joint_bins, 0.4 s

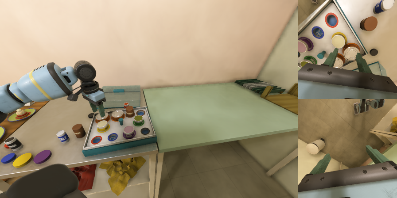R joints 38 126 25 112 136 -100 33, 340 -369 337, 0 0 -100, 0 100 0, 110. L joints 117 80 -75 106 92 -101 21, 446 465 116, 0 0 -100, 10 100 0, 56. Torso joints 349. Base. Head 30 32. Camera 211 44 451, 74 42 -53, 49 -87 0

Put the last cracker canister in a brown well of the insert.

128 128 128 128 128 128 128 255 115 180 128 153 132 144 101 130 128 128 128 128 128 128
